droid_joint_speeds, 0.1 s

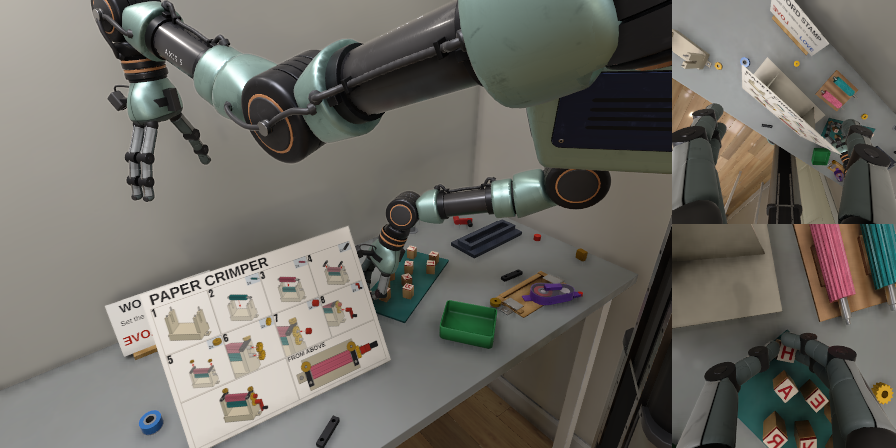R joints -13 2 89 11 -54 42, 419 -218 842, 37 13 -92, 66 -73 16, 8, tips 0 -13 144, 12 5 143, -12 18 148. L joints 62 -21 51 -11 -115 104, 639 40 1239, 0 0 -100, 0 -100 0, 126, tips 0 75 145, 12 -74 147, -12 -74 147. Torso joints 932. Base. Camera 132 526 1472, 37 -79 -48, -92 -38 -9

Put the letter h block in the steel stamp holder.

[-0.10, 0.10, 0.33, 0.10, -0.24, -0.04, 1.00, 0.000, -0.018, 0.008, 0.000, 0.014, 0.005, 0.000, 0.015, 0.006, 0.00, 0.00, 0.01, 0.00, 0.00, 0.00, 0.00, 0.000, 0.000, 0.000, 0.000, 0.000, 0.000, 0.000, 0.000, 0.000, 0.000, 0.000, 0.000, 0.00]
